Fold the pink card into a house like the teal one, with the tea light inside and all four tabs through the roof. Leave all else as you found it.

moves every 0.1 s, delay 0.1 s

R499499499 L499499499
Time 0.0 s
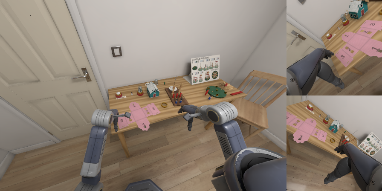C542 R560626327500600500483500599096t515488623i521606624m504606625r487607622l472604602e596627253 L457641333500600500517500401096t515512623i521394624m504394625r487393622l472396602e446640249

B501498502
B504492508
L500500499 B508483516
B512474523
B516467530
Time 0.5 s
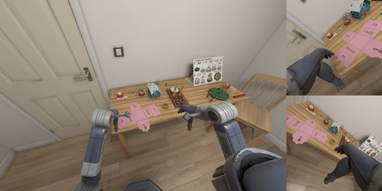C542 R561625327500600500483500599096t515488623i521606624m504606625r487607622l472604602e596627253 L457641334500600500517500401096t515512623i521394624m504394625r487393622l472396602e447640250

B519460537
B522454543
R501500499 B525449547
B527446551
B529443554
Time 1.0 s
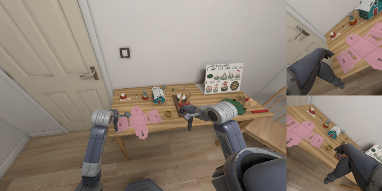C542 R561626327500600500483500599096t515488623i521606624m504606625r487607622l472604602e594627250 L457641333500600500517500401096t515512623i521394624m504394625r487393622l472396602e444640249

L500500500 B530441556
B531440557
B531440557
B530442555
B528444553
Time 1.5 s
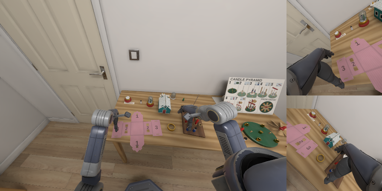C542 R560626327500600500483500599096t515488623i521606624m504606625r487607622l472604602e593627249 L457641333500600500517500401096t515512623i521394624m504394625r487393622l472396602e444640249

B526448549
B523453545
B520458539
B517464533
B514472526
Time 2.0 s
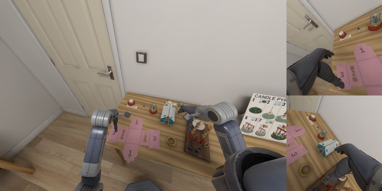C543 R560626326500600500483500599096t515488623i521606624m504606625r487607622l472604602e594627250 L456641333500600500517500401096t515512623i521394624m504394625r487393622l472396602e444640248

B510480519
B505488512
B502495505
hold
hold
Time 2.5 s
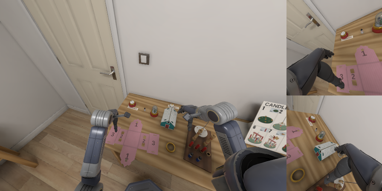C543 R560626326500600500483500599096t515488623i521606624m504606625r487607622l472604602e595627253 L456641333500600500517500401096t515512623i521394624m504394625r487393622l472396602e446640249

hold
hold
hold
Le492499502
Le485499503
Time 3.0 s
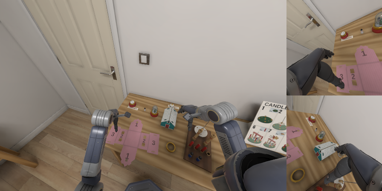C543 R560626327500600500483500599096t515488623i521606624m504606625r487607622l472604602e596627253 L457641333500600500517500401096t515512623i521394624m504394625r487393622l472396602e446640249

Le483498503
Le482497504
Le481497504
Le481496505
Le480495505
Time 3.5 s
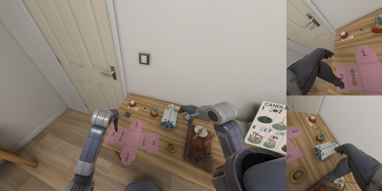C542 R560626327500600500483500599096t515488623i521606624m504606625r487607622l472604602e596627253 L457642333500600500517500401096t515512623i521394624m504394625r487393622l472396602e437639251

Le478494506
Le476492506
Le475490507
Le474488508
Le473486509
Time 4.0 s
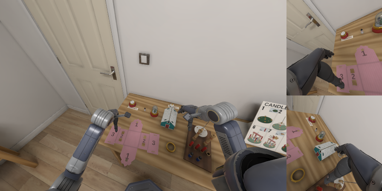C542 R560626327500600500483500599096t515488623i521606624m504606625r487607622l472604602e596627253 L457642333500600500517500401096t515512623i521394624m504394625r487393622l472396602e425635254

Le472484510
Le471481511
Le471477511
Le479482508
hold
